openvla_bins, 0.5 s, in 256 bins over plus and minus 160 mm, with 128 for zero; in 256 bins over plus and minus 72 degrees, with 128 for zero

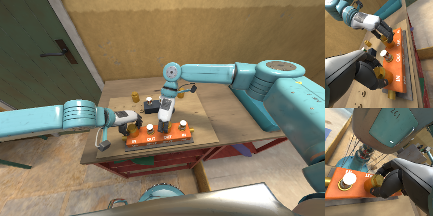R 19 75 484, 3 63 77, -40 72 -57, 37, tips 14 21 124, 24 73 125, 6 72 125. L -130 93 472, -2 63 78, -70 55 -46, 36, tips 16 -21 124, 23 -72 125, 6 -73 125. Base. Head -8 51. Camera 536, 0 -63 -78

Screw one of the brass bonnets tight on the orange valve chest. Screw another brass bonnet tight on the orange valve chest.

128 128 129 128 178 191 59 128 128 128 128 128 128 128 128 128 127 127 129 128 178 190 58 128 128 128 128 128 128 128 128 128 128 128 128 128 128
